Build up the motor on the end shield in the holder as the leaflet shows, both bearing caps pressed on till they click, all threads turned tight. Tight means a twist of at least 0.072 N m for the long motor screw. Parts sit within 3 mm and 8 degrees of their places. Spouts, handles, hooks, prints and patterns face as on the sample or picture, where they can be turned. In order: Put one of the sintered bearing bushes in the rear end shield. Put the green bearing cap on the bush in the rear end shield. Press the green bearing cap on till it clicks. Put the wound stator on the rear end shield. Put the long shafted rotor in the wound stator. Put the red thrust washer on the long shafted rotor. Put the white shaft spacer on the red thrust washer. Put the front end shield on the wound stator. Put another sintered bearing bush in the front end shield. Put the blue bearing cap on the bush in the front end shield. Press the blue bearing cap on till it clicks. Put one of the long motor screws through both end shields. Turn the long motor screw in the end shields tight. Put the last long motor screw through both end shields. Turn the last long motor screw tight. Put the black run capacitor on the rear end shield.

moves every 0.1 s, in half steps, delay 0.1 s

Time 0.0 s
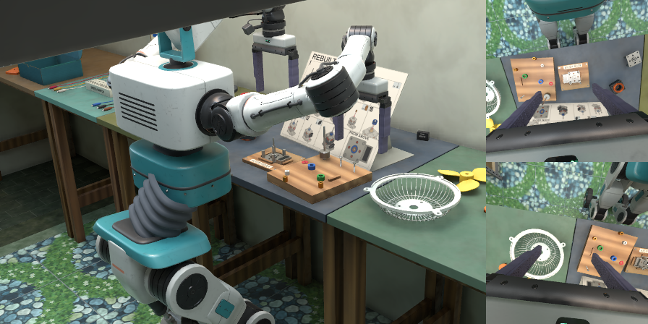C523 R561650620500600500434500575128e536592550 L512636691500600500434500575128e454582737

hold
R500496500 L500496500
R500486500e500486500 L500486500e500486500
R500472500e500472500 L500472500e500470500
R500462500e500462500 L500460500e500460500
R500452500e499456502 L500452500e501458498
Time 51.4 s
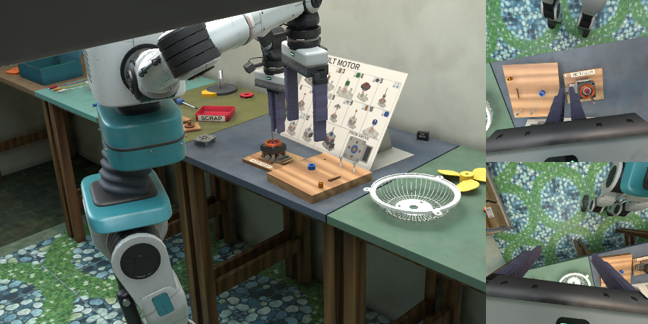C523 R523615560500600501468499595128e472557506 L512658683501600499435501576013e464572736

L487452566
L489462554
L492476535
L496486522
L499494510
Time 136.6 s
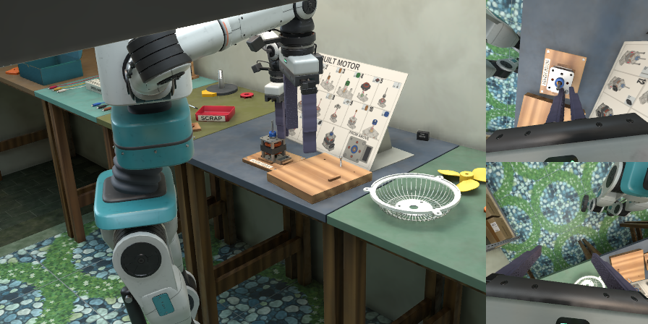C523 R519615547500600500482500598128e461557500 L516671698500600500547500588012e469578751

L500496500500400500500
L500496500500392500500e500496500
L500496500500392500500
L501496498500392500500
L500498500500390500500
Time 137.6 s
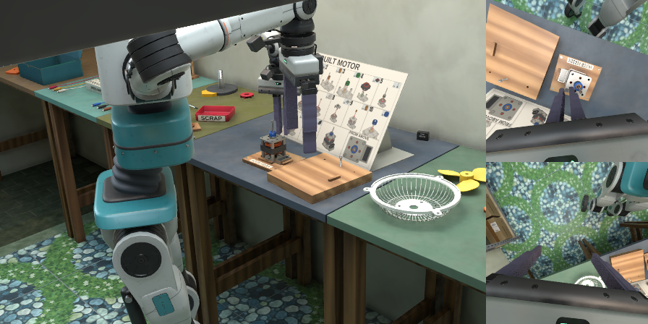C523 R519615547500600500482500598128e461557500 L516668698500600500408500538012e468577751

L528428499500480500500
L554430496500472500500
L576444489500466500500
L588466480500464500500
L587496469500464500500
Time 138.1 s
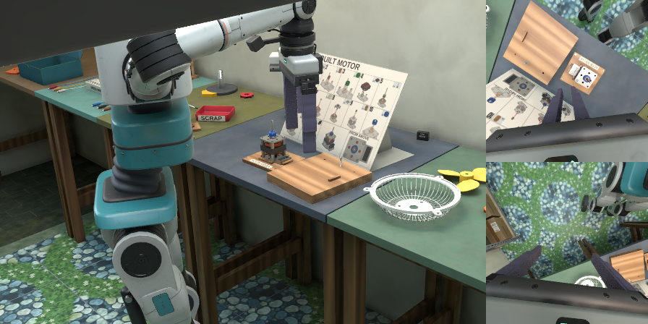C523 R519615547500600500482500598128e461557500 L527651697500600500401500516021e472570746

L579524458500466500500e562508433
L566548451501466498500
L555560447501464498500
L543568443501464498500
L537568439501466498500
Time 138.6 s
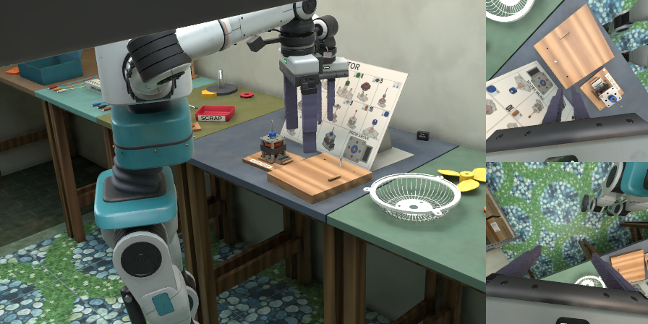C523 R519615547500600500482500598128e461556500 L548657686499600500402499482021e488574728

L530560440501470498500
L521548446501476498500
L515536459499482496500
L509524474499488497500
L505512487
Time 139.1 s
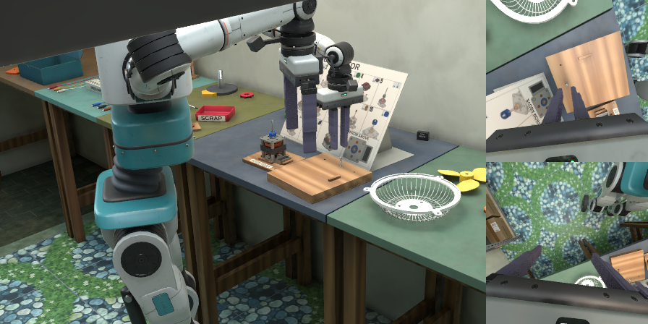C523 R519615547500600500482500598128e461556500 L555672670500600500410500457021e496584713

L500504494501498498500
hold
hold
hold
hold
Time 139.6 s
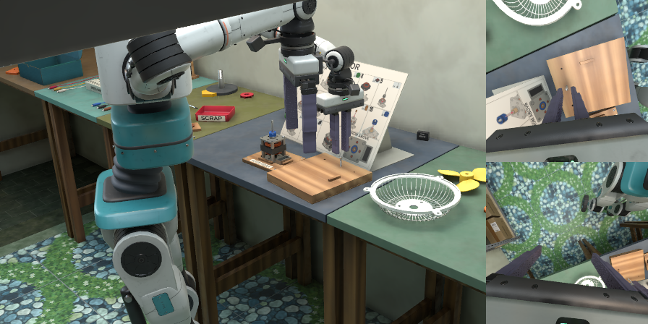C523 R519615547500600500482500598128e461556500 L555674669500600500411500454021e497585711

L502510501
L502522501
L500524500
L500520500
hold
